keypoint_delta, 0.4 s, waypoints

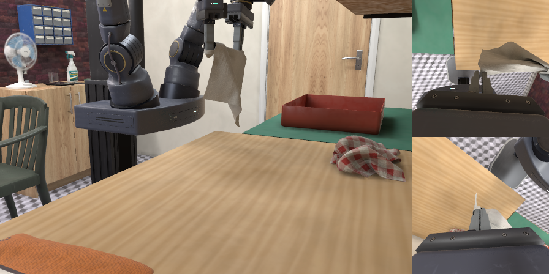R 9 -3 1019, 0 100 2, -21 -2 98, 2. L 97 -5 1194, -9 98 -18, -44 -20 -88, 5. Base. Camera 281, 0 22 97, 100 0 0

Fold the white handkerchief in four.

R499500495494500499501501491 L502501503506503510501500501 B500500500
